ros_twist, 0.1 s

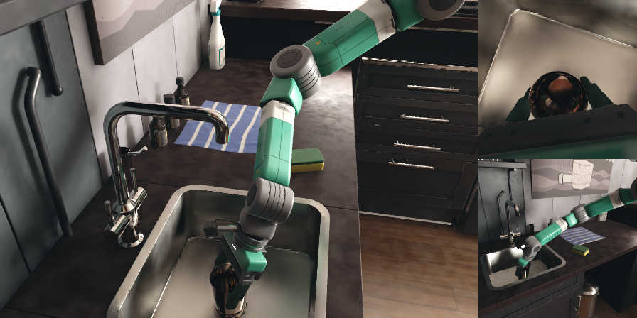R 617 118 775, 42 -6 -91, -15 -99 0, 81. Base. Camera 891 630 1470, -43 -72 -54, -86 52 0

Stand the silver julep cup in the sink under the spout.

twist: {linear: {x: 0.007, y: -0.002, z: -0.007}, angular: {x: 0.00, y: 0.00, z: 0.00}}
gripper: {position: 0.110}
cmd_vel: {linear: {x: 0.000, y: 0.000}, angular: {z: 0.00}}
